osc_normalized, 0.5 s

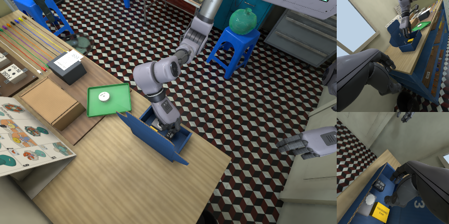R 516 -216 904, 21 -4 -98, 17 99 0, 47, tips 15 16 124, 23 78 126, 5 78 125, -11 40 66, -27 38 59. L 420 202 974, 16 -19 -97, -62 74 -25, 45, tips 15 -17 124, 23 -77 125, 5 -77 125, -11 -40 66, -27 -38 59. Base. Camera 750 -130 1506, -42 -15 -89, -45 89 6

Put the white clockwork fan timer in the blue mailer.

[-0.021, -0.700, 0.020, 0.004, -0.002, -0.112, 0.03, 0.000, 0.000, 0.000, 0.000, 0.000, 0.000, 0.000, 0.000, 0.000, 0.000, 0.000, 0.000, 0.000, 0.000, 0.000, 0.000, 0.000, 0.000, 0.000, 0.000, 0.000, 0.06, 0.000, 0.000, 0.000, 0.000, 0.000, 0.000, 0.000, 0.000, 0.000, 0.000, 0.000, 0.000, 0.000, 0.000, 0.000, 0.000, 0.000, 0.000]
